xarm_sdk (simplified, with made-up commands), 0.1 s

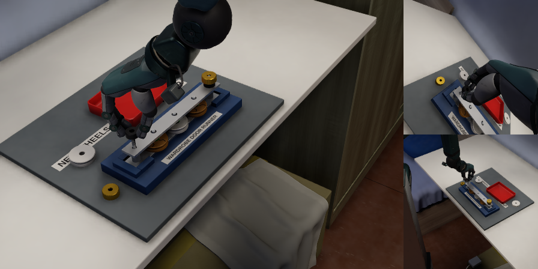R 412 -380 104, 2 -3 -100, 66 -75 3, 14, tips 15 31 124, 24 61 125, 6 60 125. Base. Camera 600 249 639, -34 -68 -65, -88 47 -3
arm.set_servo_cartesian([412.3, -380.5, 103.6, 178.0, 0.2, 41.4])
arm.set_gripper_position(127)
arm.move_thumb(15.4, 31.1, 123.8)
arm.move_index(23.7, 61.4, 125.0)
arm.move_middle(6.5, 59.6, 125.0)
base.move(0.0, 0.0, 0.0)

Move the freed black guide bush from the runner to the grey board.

arm.set_servo_cartesian([407.6, -376.1, 106.0, 178.0, 0.2, 41.4])
arm.set_gripper_position(2)
arm.move_thumb(15.5, 37.5, 122.0)
arm.move_index(23.2, 58.3, 124.1)
arm.move_middle(6.4, 55.9, 123.8)
